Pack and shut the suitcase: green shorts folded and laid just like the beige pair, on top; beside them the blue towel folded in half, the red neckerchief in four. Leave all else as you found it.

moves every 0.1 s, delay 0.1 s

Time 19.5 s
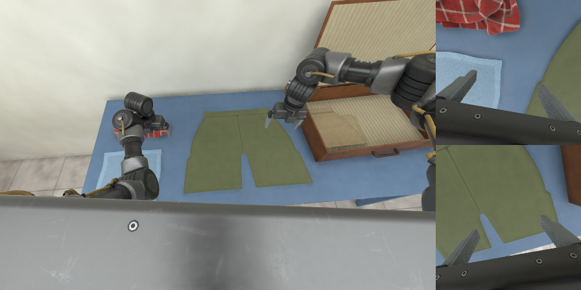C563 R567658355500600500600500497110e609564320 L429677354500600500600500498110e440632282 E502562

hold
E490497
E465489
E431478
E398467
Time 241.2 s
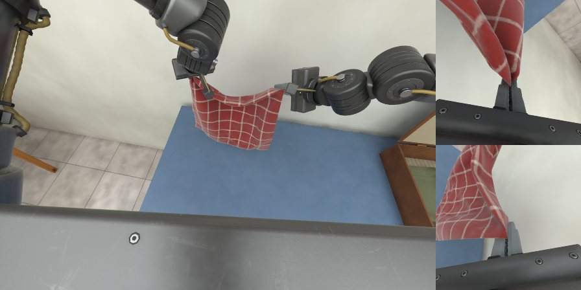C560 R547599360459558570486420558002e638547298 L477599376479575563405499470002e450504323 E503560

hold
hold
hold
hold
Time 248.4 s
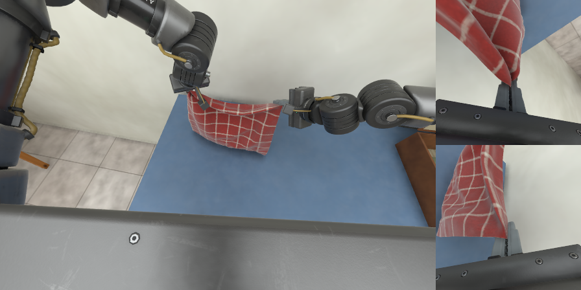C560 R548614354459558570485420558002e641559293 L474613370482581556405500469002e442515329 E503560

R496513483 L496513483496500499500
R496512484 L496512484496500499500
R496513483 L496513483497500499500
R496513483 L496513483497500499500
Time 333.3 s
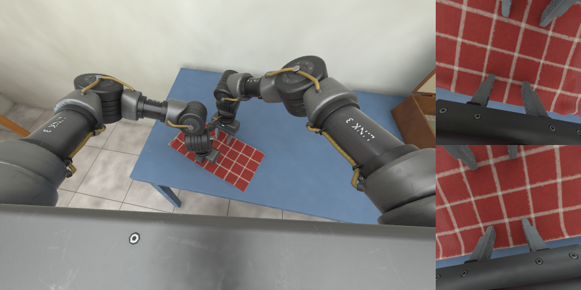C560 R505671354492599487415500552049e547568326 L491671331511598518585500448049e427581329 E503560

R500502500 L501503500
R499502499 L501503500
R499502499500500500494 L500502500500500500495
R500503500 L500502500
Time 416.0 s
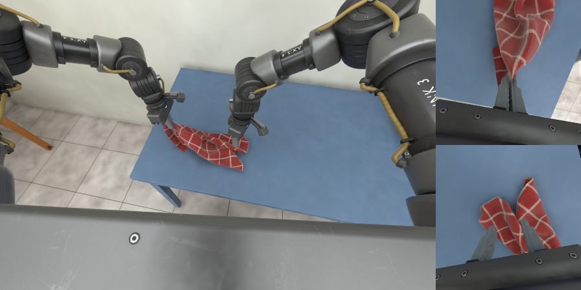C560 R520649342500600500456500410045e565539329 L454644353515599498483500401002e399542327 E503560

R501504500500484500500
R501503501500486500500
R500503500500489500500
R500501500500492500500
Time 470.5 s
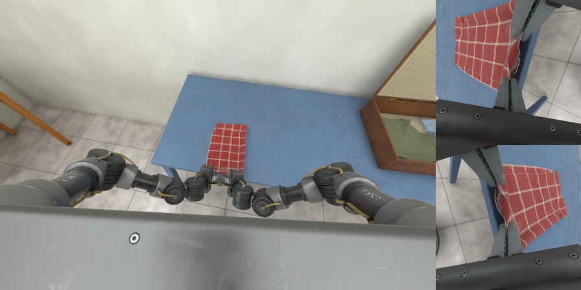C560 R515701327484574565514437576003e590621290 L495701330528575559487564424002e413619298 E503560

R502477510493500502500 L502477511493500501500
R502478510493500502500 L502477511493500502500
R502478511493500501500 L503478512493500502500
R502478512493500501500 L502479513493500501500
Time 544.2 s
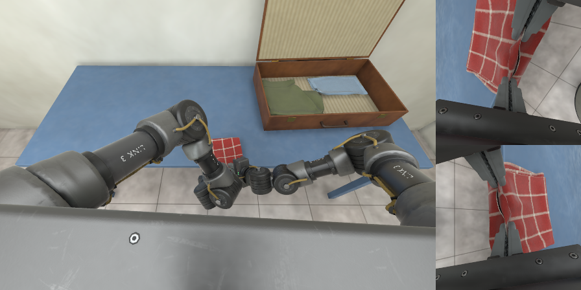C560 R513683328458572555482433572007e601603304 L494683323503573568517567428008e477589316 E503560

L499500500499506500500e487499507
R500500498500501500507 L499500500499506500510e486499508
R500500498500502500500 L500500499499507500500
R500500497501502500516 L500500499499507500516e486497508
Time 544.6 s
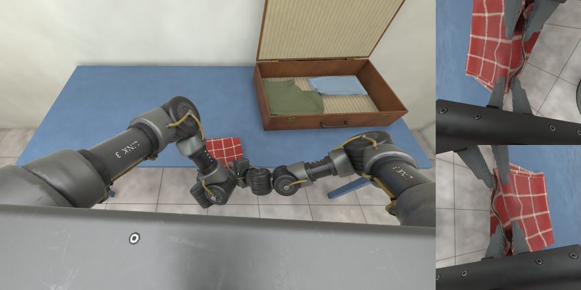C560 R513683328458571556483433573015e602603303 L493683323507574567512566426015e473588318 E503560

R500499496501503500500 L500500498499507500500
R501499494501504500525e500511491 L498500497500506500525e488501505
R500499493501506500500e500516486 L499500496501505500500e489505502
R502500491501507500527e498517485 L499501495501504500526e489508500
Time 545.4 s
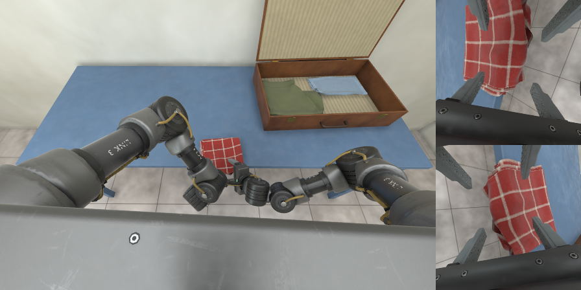C560 R514684324466569564493430571084e599613296 L493685321516573567501568426084e464591320 E503560

R501509500501503500500 L500509501e499504499
R501506500501502500500 L500506500501501500500e499502499
R500503501 L499503500e498501500
hold
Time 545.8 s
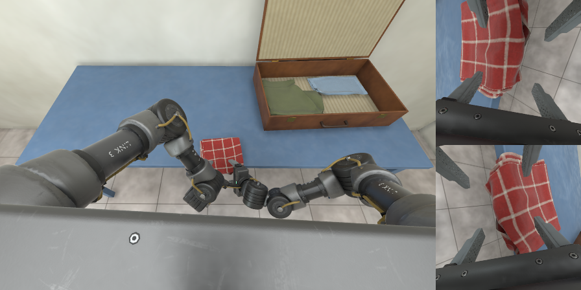C560 R514687324468568566496429571091e597616293 L492688322516571568500569428090e463593319 E503560

L500500500
hold
R500500499
L500501500
R499501501 L500502502e497499501
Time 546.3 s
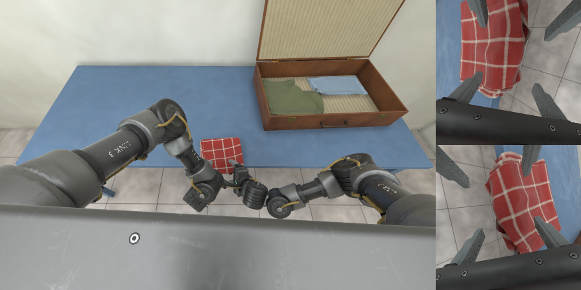C560 R514687324468568566496429571091e597616293 L492688322517571568500569428090e464592319 E503560

R499503503 L501503503500500500504e494499502
R500504504500501500500 L501505505e491499503
R500505505500501500503 L501506507500500500508e489500504
R500505506 L501507509e486500505
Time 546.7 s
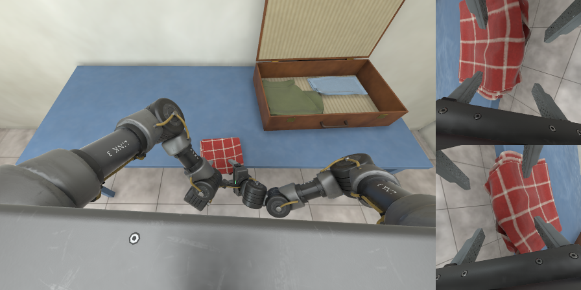C560 R514689325469568566496429571091e597617293 L493690323516571568501569428098e460593320 E503560

R499505507 L502506510500500500505e485499505
R499504508 L502506510e485499504
R499503508 L502504510500501499503e486498504
R500502508 L501503510e489498504
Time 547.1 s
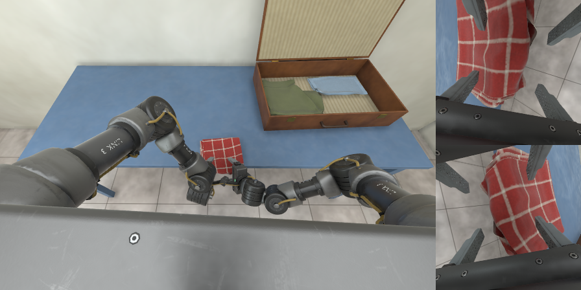C560 R514690327469568566496429570094e596617293 L494692327516571568501569428103e455593321 E503560

R500501509 L500501512e492497503
R501501510 L501500513500500500500e494496503
R500500512500500501503 L501499515e494496503
R500500512 L500500515e495496503
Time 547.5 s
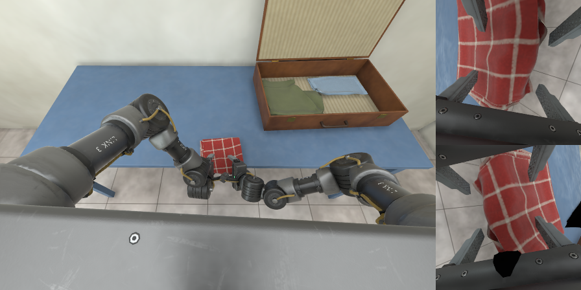C560 R514691331469568566496429571094e596616294 L494693332517571568501569428106e451591323 E503560

R500499512500500500504 L499500514e495496503
R500499511 L500500513e496496502
R500499510 L500499510500500500497e496497502
R500500506 L500499506e495499501
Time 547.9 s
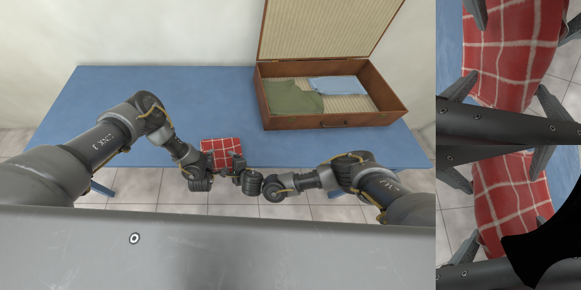C560 R514691336468568567497429570098e596615296 L494693338517571568500569428106e449590324 E503560

R500498503500500500492 L500497502500500500488e492501501
R500495501 L500492499e489499502
R500494500500500500481 L500488496500500500488e488498503
R500494497 L500489494e491499502
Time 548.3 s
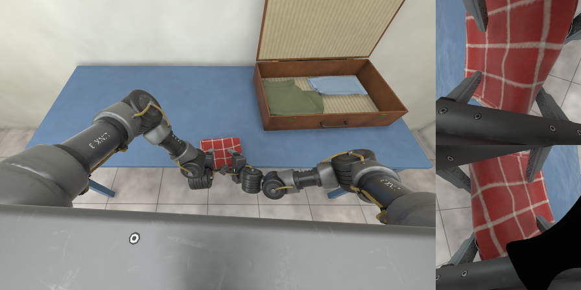C560 R514690338468568566496429570091e597614296 L494692339517571568500569428093e446590325 E503560

R500494494500500500488 L500491493501500500486e494500501
R500494492 L500492491e495501500
R500491493500501500486 L500490494502500499485e495500500
R500490491 L500491493e495501499
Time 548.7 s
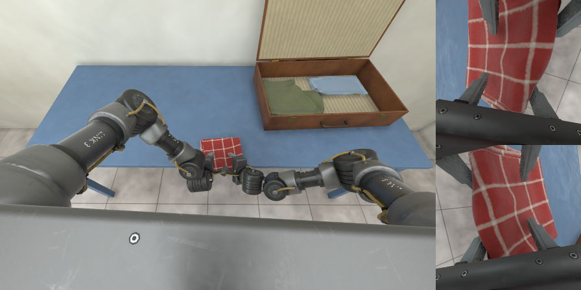C560 R514689335468568566496429571068e597614296 L494689335517572568500569427070e443591324 E503560

R499487495501500501491 L500493496502499500493e498502499
R500494495 L500497495e499504498
R500499497 L500499497e499503499
Le499501500
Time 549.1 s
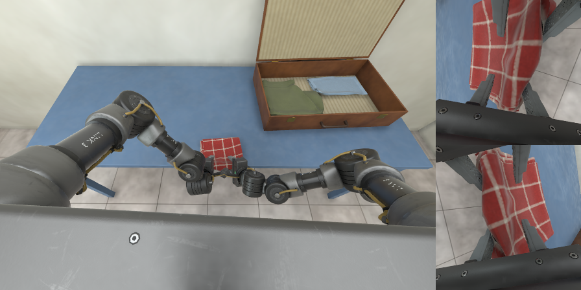C560 R514686333468568566496429571048e598613296 L494686333517571569501569428050e441592325 E503560

hold
hold
hold
hold
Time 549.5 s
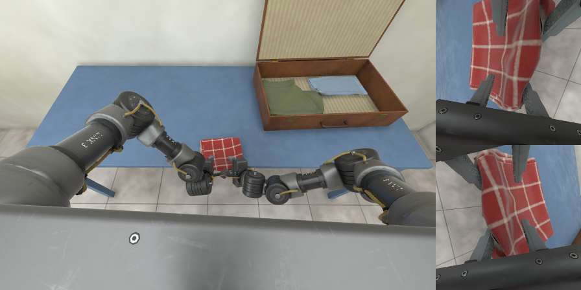C560 R514686332468568566496429571048e598613296 L494686332517571569501570428050e441592324 E503560

hold
R500499499500500500494 L500499498500500500494
R500498498500500499488 L500497495500500500488
R500498497 L500497494
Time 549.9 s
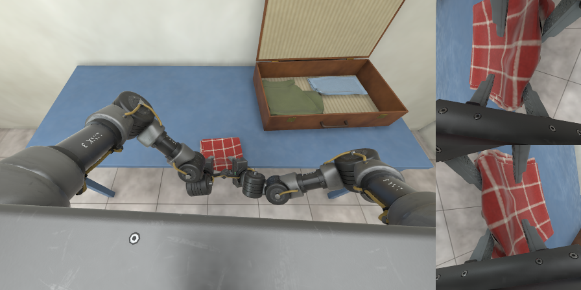C560 R514685332468568566496429571042e598613296 L494685331517571569501570428048e440592324 E503560

R500498496500500500482 L500498494499501500477
R500498496 L500499494
R501497498501500500490 L500498494500500500475
R500498498501500499490 L500497496
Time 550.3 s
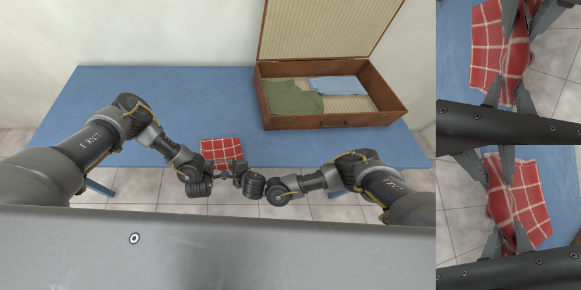C560 R514684331468568566496429571014e598613296 L494685329517571568500569428011e439593323 E503560

R500497498500500500493 L500497498
R499498499500500500493 L499498499
L500499500
hold
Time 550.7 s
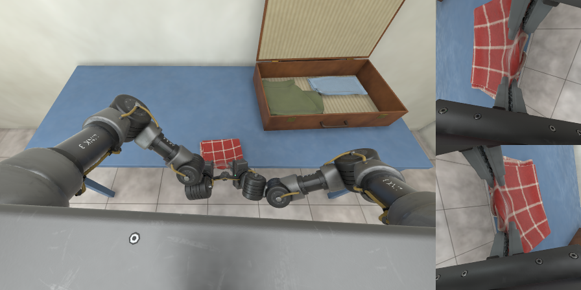C560 R514684330469568566496429570004e598613296 L494684328517571568500569428003e438594323 E503560

R501500500500500500495
hold
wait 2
L499499501
L499497502
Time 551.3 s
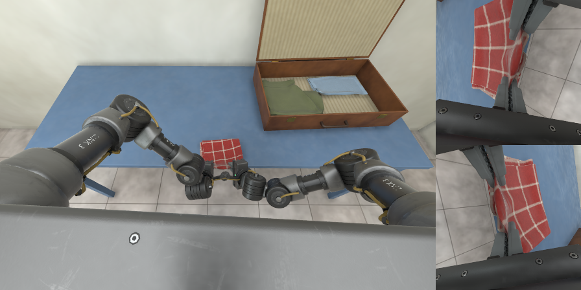C560 R514684330469568566496429570003e598613296 L494684328517571568500569428003e438594323 E503560

L499495504
L498495505
L498496506
L498498507
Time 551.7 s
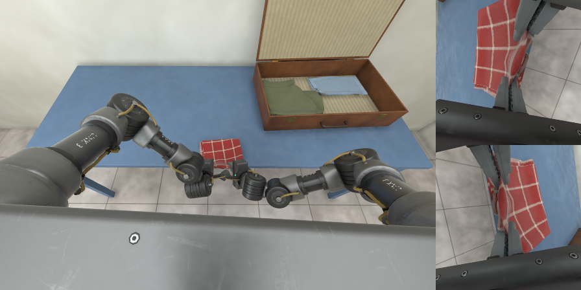C560 R514684330468568567496429570003e598613296 L494682330517571568500569428003e437592324 E503560

R501500500 L498500508
L498502508
L498502507
L498502505501499500500
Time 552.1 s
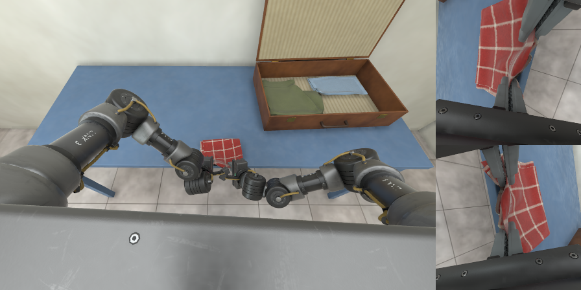C560 R513684330468568567496429570003e598613296 L494682332518571568500569428003e437590325 E503560

hold
hold
hold
L496501500500499501517
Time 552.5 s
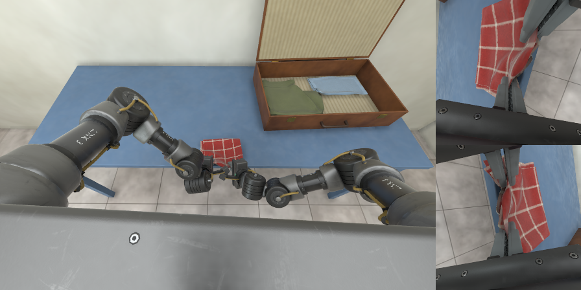C560 R513684331468567567496429570003e598613296 L494682333518571568500569428003e438590325 E503560

L496502498500499501532
L496502493
L499502488500499501535
L500502486
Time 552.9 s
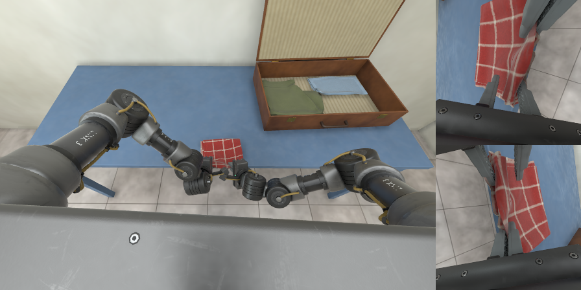C560 R514684330469568566496429570003e598613296 L493683331516571568500569428047e436592324 E503560

L500502488501499500524
L500505490
L501509493500500500513
L501509495
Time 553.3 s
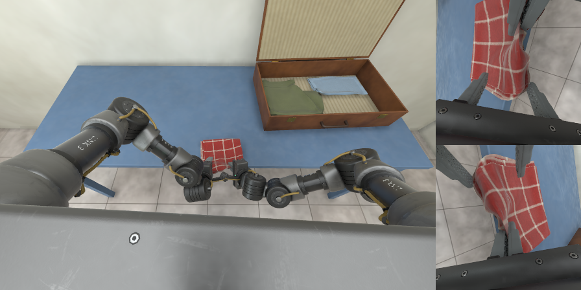C560 R514684330469568567496429570003e598613296 L493685326516571569501570428080e438596322 E503560

L500507497
L499504499
L500502500
hold
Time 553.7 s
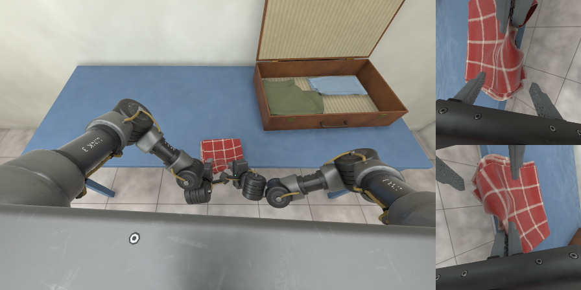C560 R514684330469568567496429570003e598613296 L493687326516571569501570428080e439596322 E503560

hold
L500501501
L501502503
L502504505501501499500
L502505507
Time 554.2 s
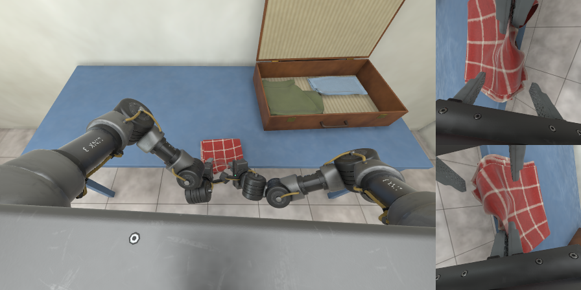C560 R514684330469568567496429570003e598613296 L493688327516570569501570429080e441595322 E503560

L503504510
L503502512501500500497
L502499513501500500497
L502497512502500500500
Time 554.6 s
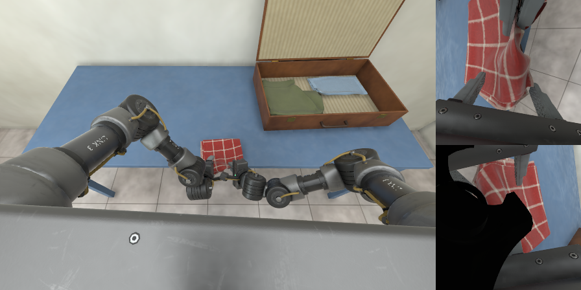C560 R514684330469568566496429570003e598613296 L494689331517569570501571430078e444593323 E503560

L501495506501500500487
L501493499501500500472
L500491496
L500492494500500500491
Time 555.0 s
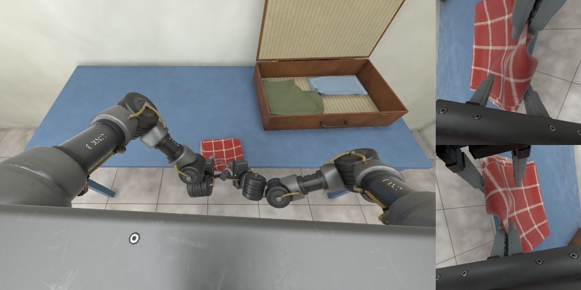C560 R514684330469568566496429570003e598613296 L495687332517568571500572431049e444592324 E503560

L499494495
L500496496
hold
hold
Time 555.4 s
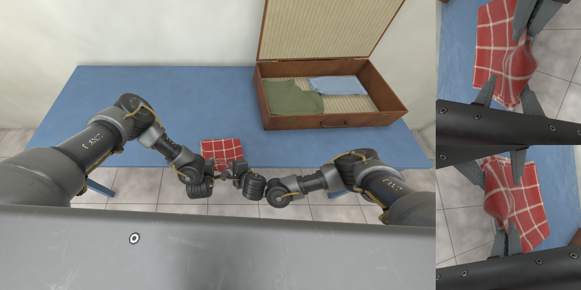C560 R514684330469568566496429570003e598613296 L495684331517569571501572430042e441593323 E503560

L499500500
hold
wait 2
R500498500 L500499499500500500503
R500496500 L500499499500500500509
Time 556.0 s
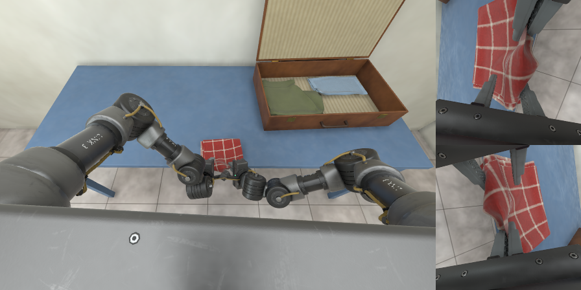C560 R514684330469568566496429570003e598613296 L494684331517568571501572430042e441593324 E503560

R500494500501500500500 L500498498
R500493500 L500498498500500500508
R500490500502500501500 L500497497
R500489500 L500496498500500500508
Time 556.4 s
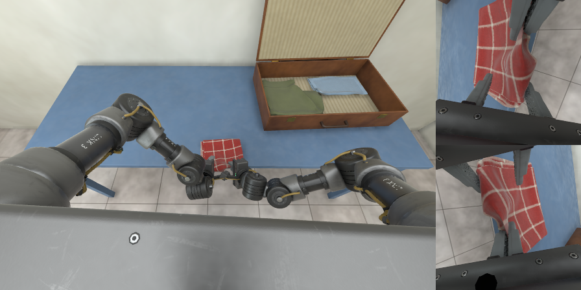C560 R514682330469567567496428570003e599613296 L494684330517569571500572430059e440593323 E503560

R500489501502500500500 L500495499
R500489501 L500495500500500500509
R500489501501500500500 L500495500
R500489502e499495506 L500495500500500500506
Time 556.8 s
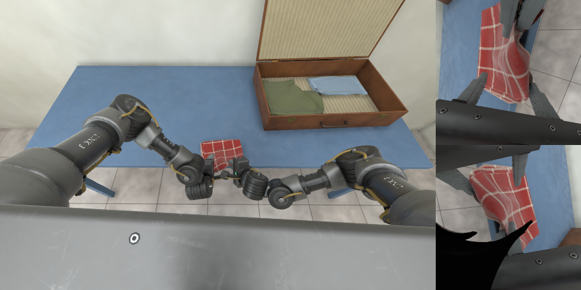C560 R514677330468566568496427568003e599611298 L494682330517569571500572430076e438594323 E503560

R500489502501500500500 L500495500
R499491502501500500500 L500495500500500500503
R500493501501500500500 L501496500
R500495501 L500497499
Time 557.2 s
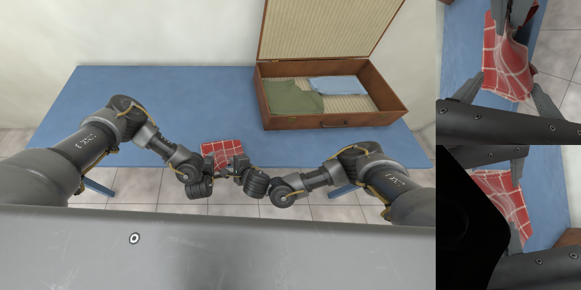C560 R514673331468565569496426567003e599610299 L494680330517569571500572430085e436594323 E503560

hold
hold
hold
hold
Le507496502
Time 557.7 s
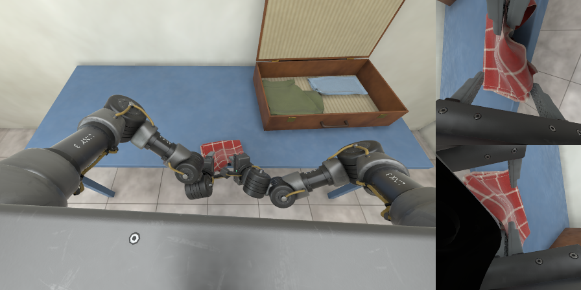C560 R514672331468564570496426567003e599609300 L494679330517569571500572430085e435594323 E503560

L500501500
R500501500e498496498 L501501500e511490501
Re497494497 L500501500500500500500e513487500
Re497490495 L500500500e517482500
